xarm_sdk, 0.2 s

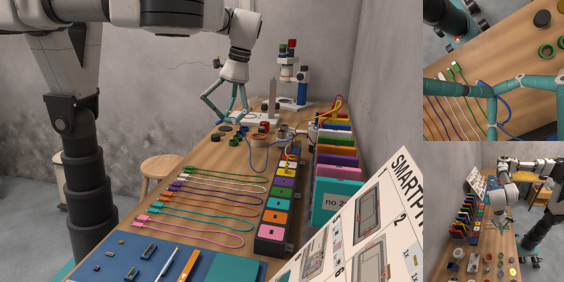R 417 115 109, -22 1 -97, 87 44 -20, 0, tips 0 -6 163, 5 1 167, -8 2 167. Base. Camera 611 -766 409, -23 90 -36, 97 25 -1
arm.set_servo_cartesian([417.2, 114.8, 108.7, -168.5, -6.0, 115.7])
arm.set_gripper_position(1)
arm.move_thumb(0.0, -5.8, 163.3)
arm.move_index(5.4, 0.8, 167.3)
arm.move_middle(-8.0, 2.3, 166.6)
base.move(0.0, 0.0, 0.0)

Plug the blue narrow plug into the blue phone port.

arm.set_servo_cartesian([447.6, 110.2, 153.3, -176.2, -10.2, 123.8])
arm.set_gripper_position(0)
arm.move_thumb(0.0, -2.5, 161.4)
arm.move_index(-7.5, -3.8, 159.9)
arm.move_middle(3.7, -1.9, 160.2)
base.move(0.0, 0.1, 0.0)
